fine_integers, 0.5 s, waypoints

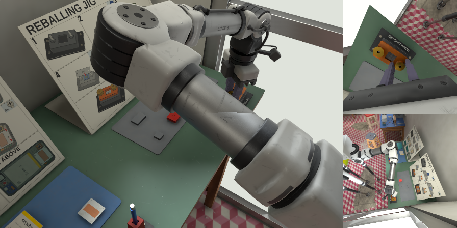R 498 -388 50, 0 0 -100, -71 70 0, 30. Base. Camera 397 197 546, 31 -62 -72, -88 -48 3
49793,-38831,4991,-12106,28967,-49,2961,0,0,0

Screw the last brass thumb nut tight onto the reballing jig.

49797,-38817,5004,-1462,31372,-40,1761,31,-58,-4
